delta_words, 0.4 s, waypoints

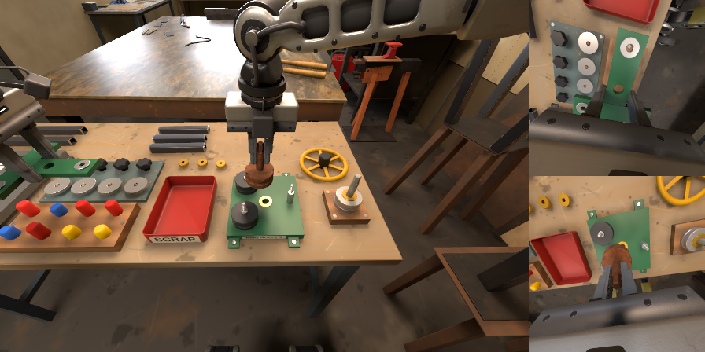R -8 268 314, -4 100 2, 100 4 6, 15. L -392 252 270, 0 100 0, 1 0 -100, 38. Base. Head 0 46. Camera 1233, 0 72 70, 100 0 0

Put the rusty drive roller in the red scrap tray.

R left 136 up 12 near 18 tipaway 8 ccw 18 tipleft 13 close 15 L up 2 near 1 tipaway 0 close 10 B500500500 E500499
